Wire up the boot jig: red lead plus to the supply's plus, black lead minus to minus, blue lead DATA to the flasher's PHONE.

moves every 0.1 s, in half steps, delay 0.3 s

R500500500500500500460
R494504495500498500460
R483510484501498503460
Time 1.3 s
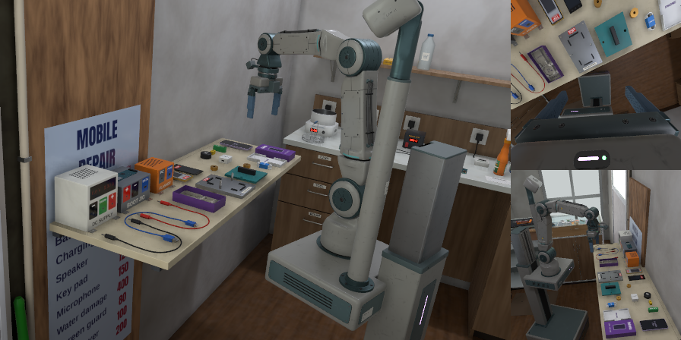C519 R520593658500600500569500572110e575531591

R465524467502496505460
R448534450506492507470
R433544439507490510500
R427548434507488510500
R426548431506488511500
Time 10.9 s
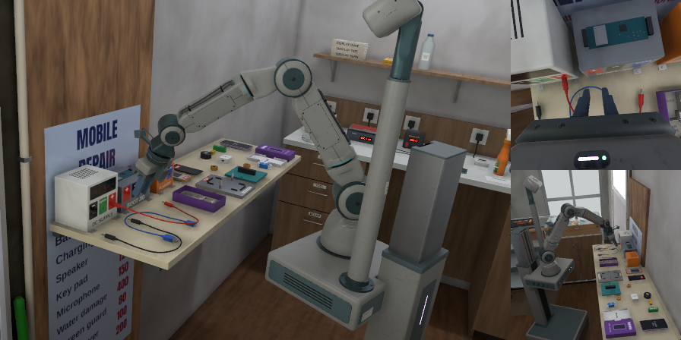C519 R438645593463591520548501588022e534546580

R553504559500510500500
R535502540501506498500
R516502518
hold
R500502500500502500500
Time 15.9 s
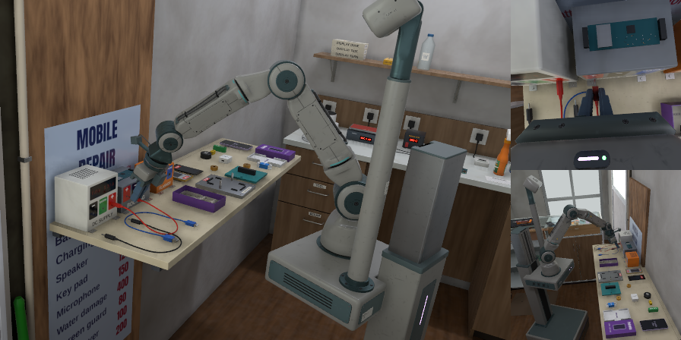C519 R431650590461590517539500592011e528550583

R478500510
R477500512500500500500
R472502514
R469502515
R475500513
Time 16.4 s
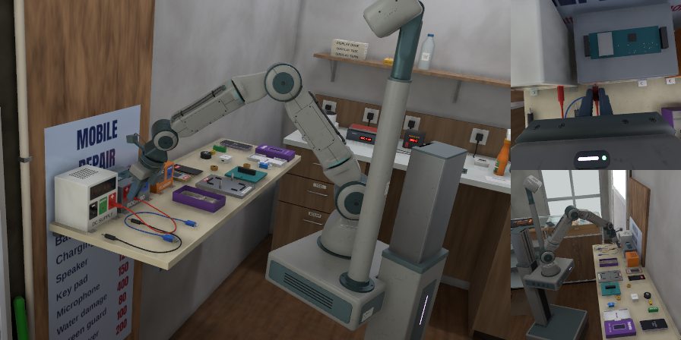C519 R428650591462591516539500592011e525552584

R475500511
R484500506
R494500504
R499500502
R502500501
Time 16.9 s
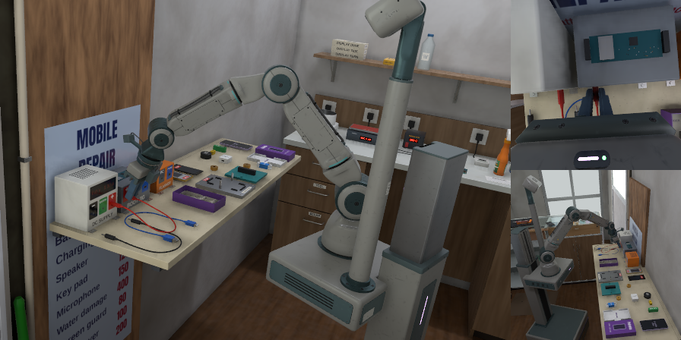C519 R427650592464592516539500592011e524553585

hold
hold
R493500506
R487500509
R480500511
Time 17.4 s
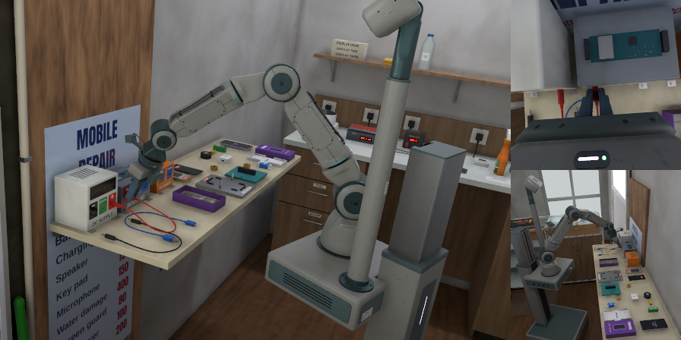C519 R427650592461591516539500592011e525552584

R475500513
R467500516
R461500518
hold
R470500513
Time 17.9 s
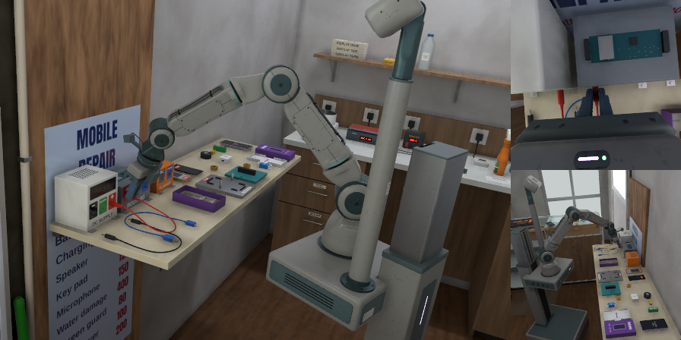C519 R427650592465592516539499592011e524554585

R483500508
R499500502
R504500500
R507500499
hold
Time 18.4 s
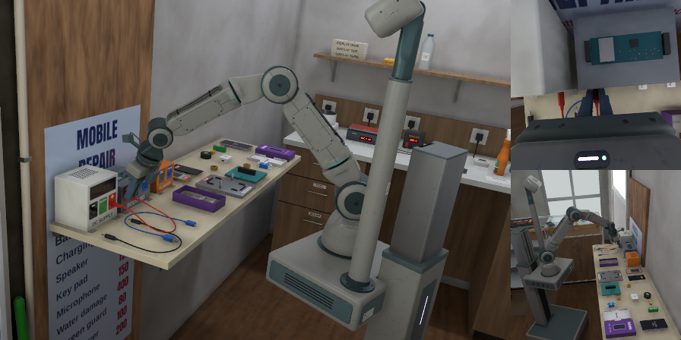C519 R427650592463592515539500592011e524553585

hold
R498500505
R489500510
R479500512
R471500515
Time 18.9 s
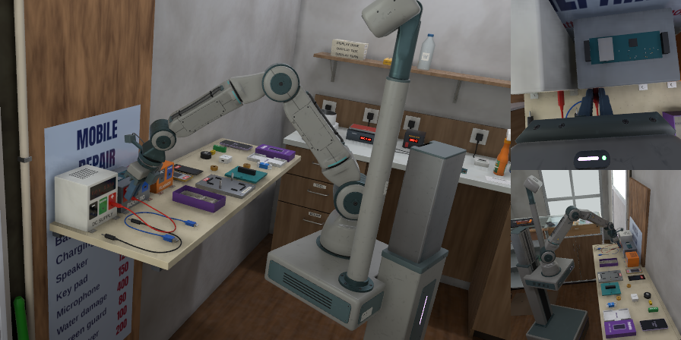C519 R427650592461591516539500592011e525553584

R461500518
R453500521
hold
R457500518
R477500512
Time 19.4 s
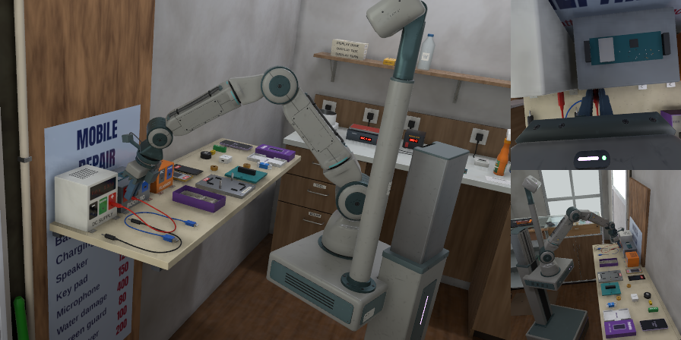C519 R427650592466593515539499592011e522555586

R497500503
R504500500
R506500501
R506500501
hold
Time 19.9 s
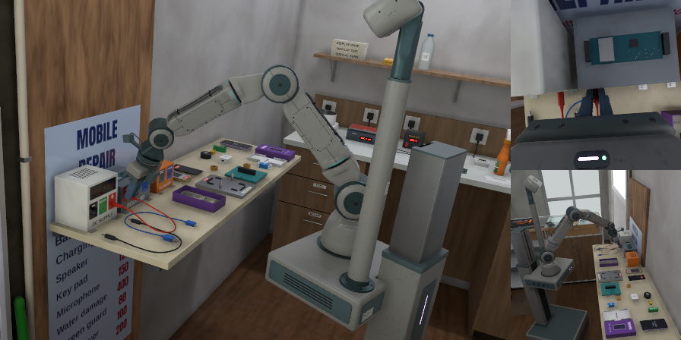C519 R427650592462591516539500592011e525553585

hold
R505500502500500500511
R506500501
hold
hold
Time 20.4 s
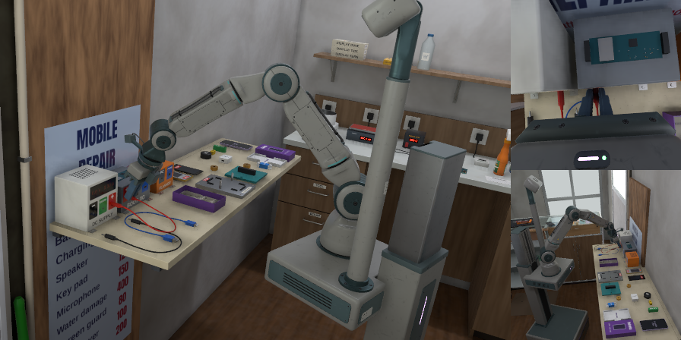C519 R427650592461591516539501592022e525552584

hold
R500498500
hold
R500500500
hold
R507502499
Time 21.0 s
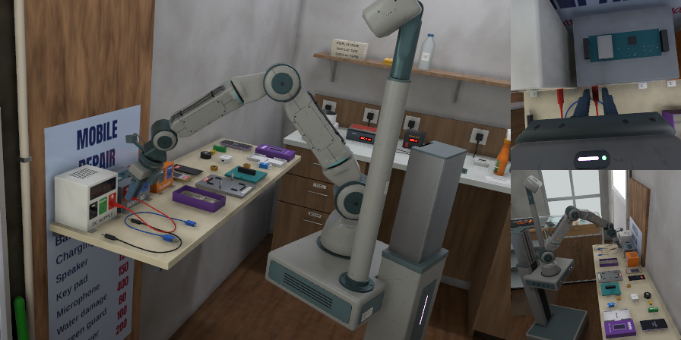C519 R427650592461591516539501592022e526552584

R518502495
R525504489
R528504486
R523504488
hold
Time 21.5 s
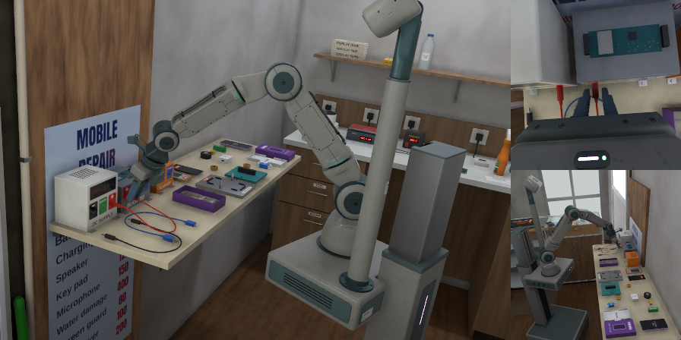C519 R430651591461591516539501592022e527551583

R505500498
R500500500
R500500500501500498478
hold
hold
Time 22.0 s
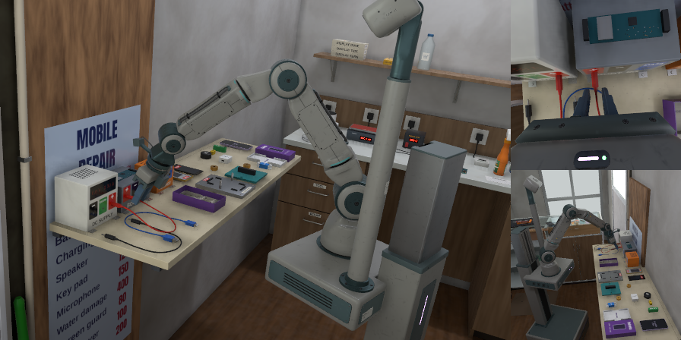C519 R433651589461591516539501592022e529549582

hold
R497500503
R489500504
R483500508
R475500511
R469500515500500504500
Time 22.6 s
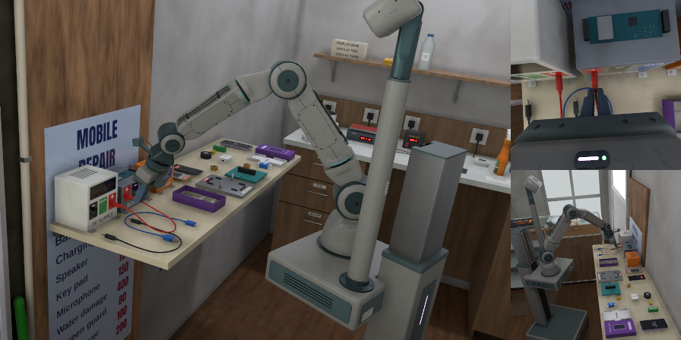C519 R433651589462591516539500592006e528550582

R462502516
R458502516
R459502519
R465502515
R478502510
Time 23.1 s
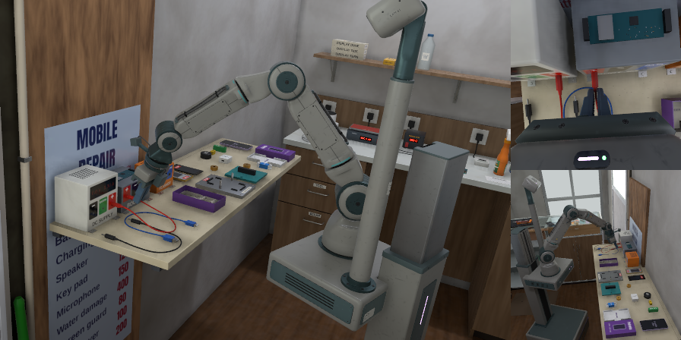C519 R433651589465593515539499592006e527551583

R489502506
R497500503
R499500502
R500500500
hold
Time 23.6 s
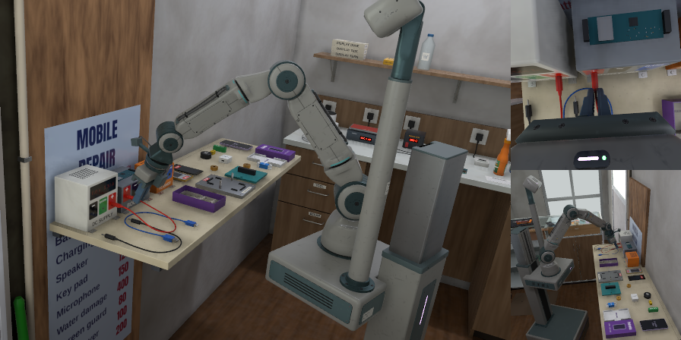C519 R433651589462591515539500592006e528550583

R499500502
hold
R500500500500500500516
R500500500
hold
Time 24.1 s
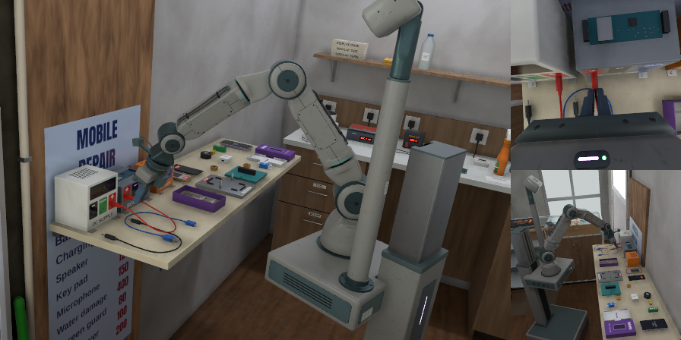C519 R433651589461591516539500592006e529549582

hold
R503490499
R508476497
R511468476
R511476441
R507488422
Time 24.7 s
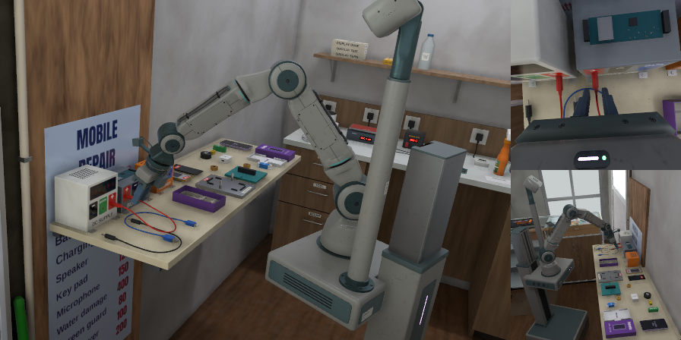C519 R433650589461591516539500592022e530548582

R504500434
R502504461
hold
hold
hold
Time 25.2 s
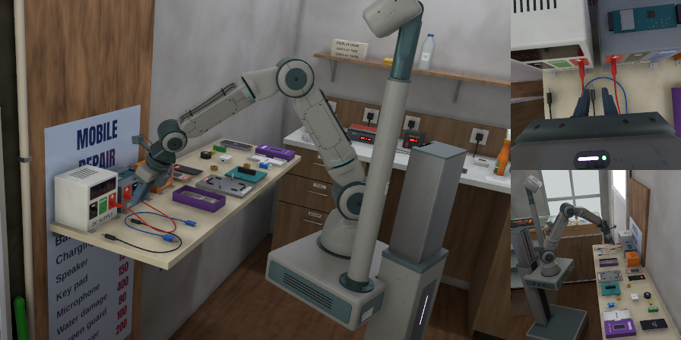C519 R435646575461591516539500592022e532547575

R500500500
hold
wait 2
R507508499
R517516497
R520528496
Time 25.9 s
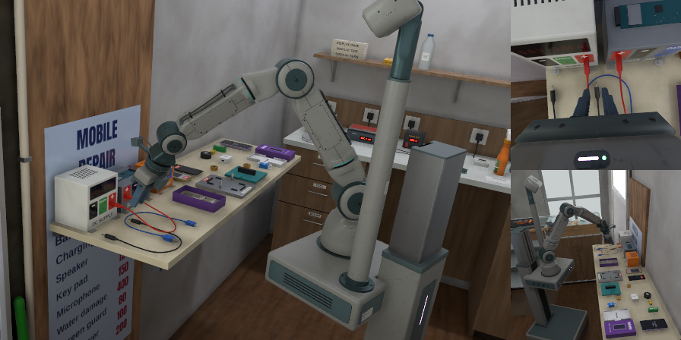C519 R435646574461591516539500592022e532547575

R514538498
R501546503
R490546507
R486536507
R489528506
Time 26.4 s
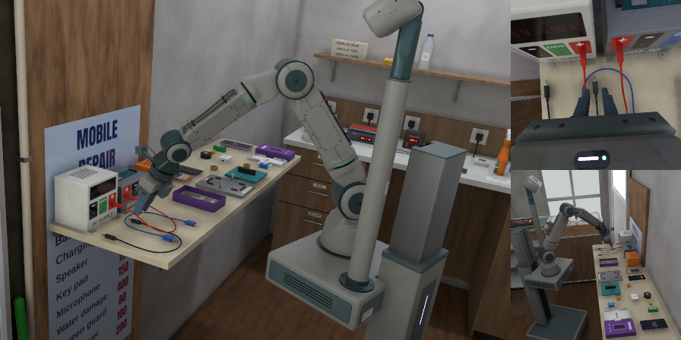C519 R438654574461591516539500592022e530548573

R492514503
R497506501
hold
R500500500500500500478
hold
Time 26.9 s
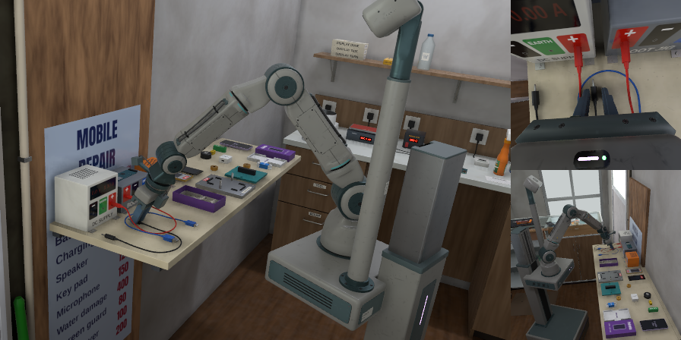C519 R436660575461591516539500592022e526552573

hold
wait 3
R503488499
R505472498
R510444498
R514428504
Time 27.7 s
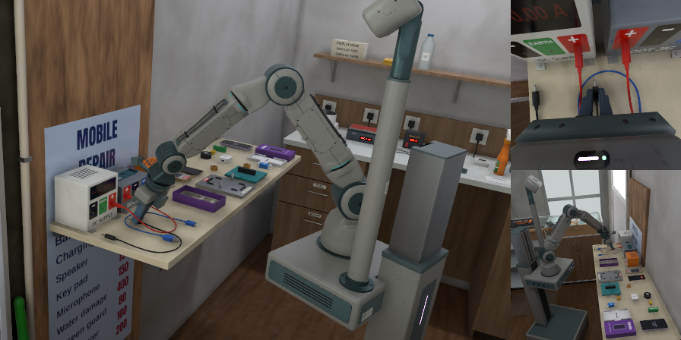C519 R436660575461591516539500592010e526551573

R516436533
R519458565
R516484586
R513500587
R504518574
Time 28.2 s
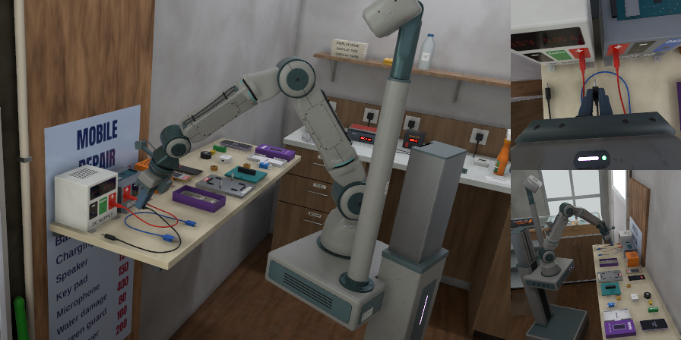C519 R439647579461591516539500592010e535545578

R493528558
R485524537
R482514520
R488504508
R494500504
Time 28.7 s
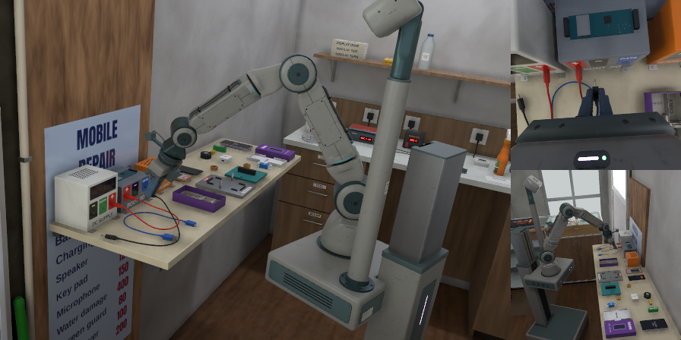C519 R440649597461591516539500592010e534546586

hold
hold
R500500500
hold
hold
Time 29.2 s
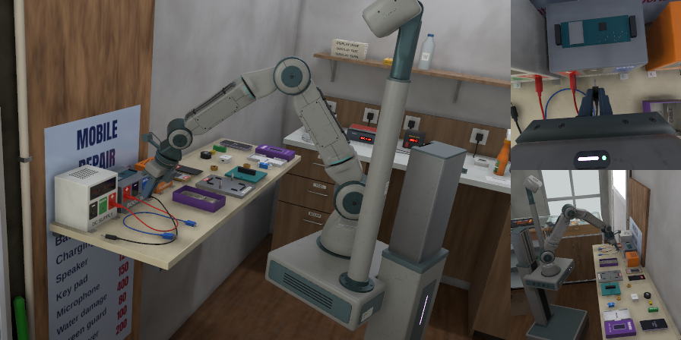C519 R437650599461591516539500592010e532547587

R496498500
R492498503
R489498504
R489500506
R489500506
R489500506
R486498507
R481500507
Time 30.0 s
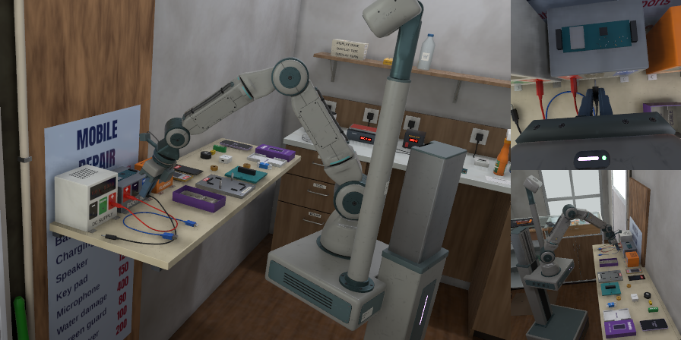C519 R435650600461591516539500592010e531548587

R479500508
R478500510
R475500511
R473500512
hold
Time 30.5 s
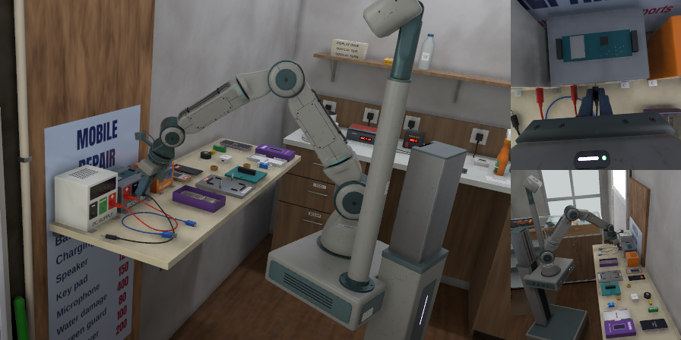C519 R432650601462591516539500592010e528550588

hold
R484500506
R495500502
R498500499
R500500500
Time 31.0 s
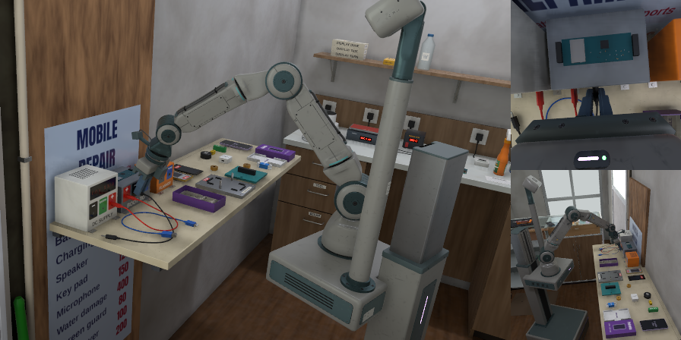C519 R431650601464592515538500592010e527552589

R500500500
hold
hold
R502500501502500501512
hold
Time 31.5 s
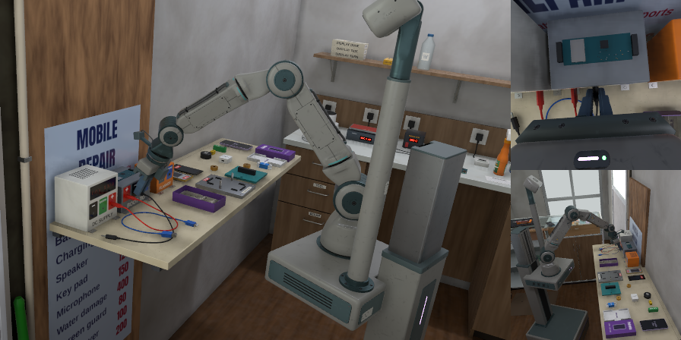C519 R431650601461591516538500592010e528550589

hold
R500500500
R503494499
R505482498
R506470481500498500500
R505466454500494500500
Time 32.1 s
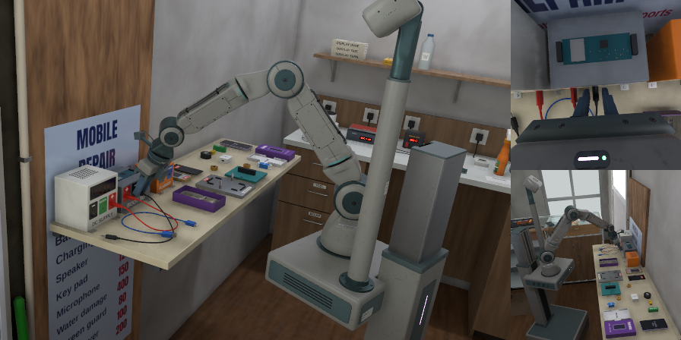C519 R431650601461591516538500592022e529550588

R499474425500490500500
R491488408500486500500
R484498399500482500500
R486502395500482500500e487508476
R486500395500482500500e487510476
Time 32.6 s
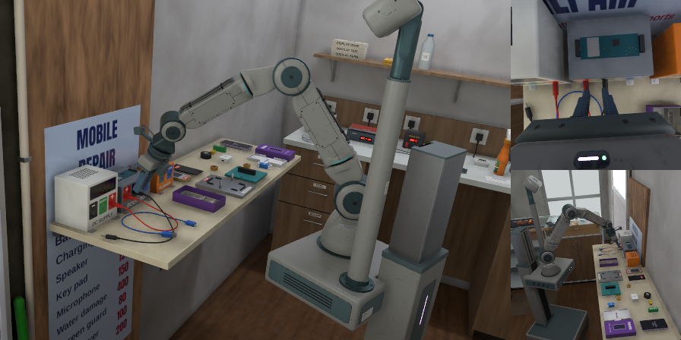C519 R432643591460591514534500594022e531547583

R486500395500482500500
R485502397500484500500
R487500402500484500500
R490500421499486502500
R492500444497490501500
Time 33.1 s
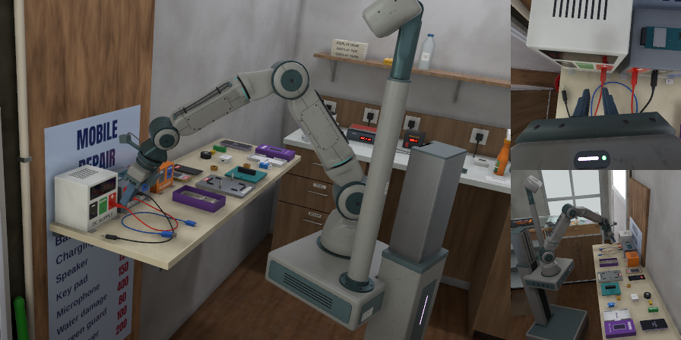C519 R428644564459591508518499598022e528550576

R495500467
R498500486500498500500
R501502498
hold
hold
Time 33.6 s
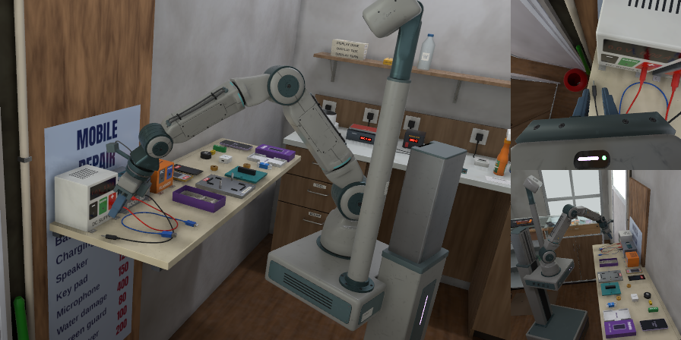C519 R426644548458591504510500599022e525552571

hold
hold
R507510499
R512522497
R513538495
R509548495498502499500
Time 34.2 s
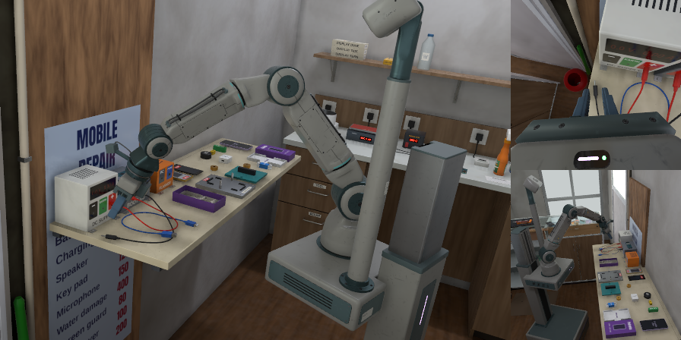C519 R426644548458591504510500600022e526552571

R498552499
R486548502
R483540503
R486530502
R493516501
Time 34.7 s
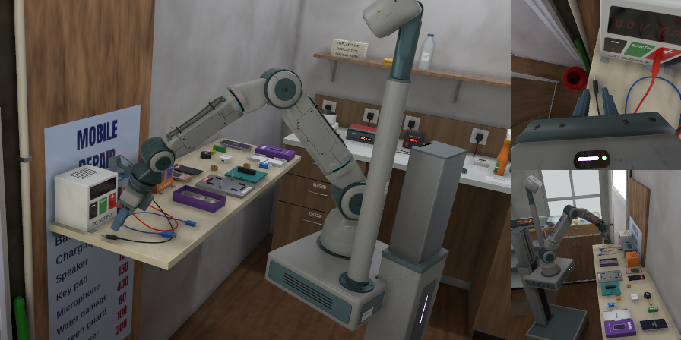C519 R428655548458591504511500599022e522556569

hold
R500500500
R500500500500500500478
hold
hold
